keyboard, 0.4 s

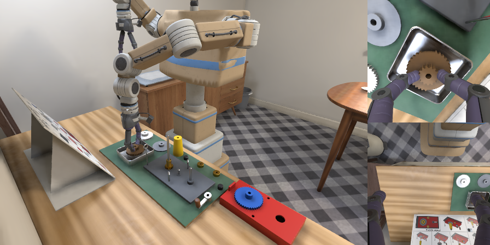R -253 184 1022, 0 100 0, 68 0 -73, 126, tips 0 -74 146, 0 74 147. L -190 467 697, 0 100 0, -23 0 -97, 23, tips 0 19 145, 0 -20 146. Base. Camera 522, 0 47 88, 100 0 0

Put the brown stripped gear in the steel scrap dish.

L> f15 s1 x15
